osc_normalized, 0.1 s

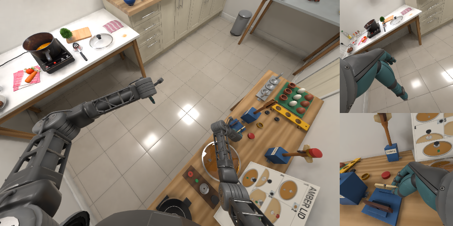R 492 -435 40, 49 -52 -70, -73 -68 -1, 4, tips 15 37 124, 24 55 125, 6 56 125, -10 40 66. L 551 206 257, 3 -13 -99, -52 -85 10, 96, tips 15 12 123, 21 -106 124, 4 -106 125, -13 -107 122. Base. Camera 218 10 853, 39 6 -92, 16 -99 0

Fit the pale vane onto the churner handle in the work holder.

[0.000, 0.000, 0.019, 0.000, 0.000, 0.000, 1.00, 0.003, 0.014, -0.004, -0.002, -0.007, -0.002, 0.000, 0.000, 0.000, 0.000, 0.000, 0.000, 0.000, 0.000, 0.000, 0.000, 0.000, 0.000, -1.00, 0.000, 0.000, 0.000, 0.000, 0.000, 0.000, 0.000, 0.000, 0.000, 0.000, 0.000, 0.000, 0.000, 0.000, 0.000]
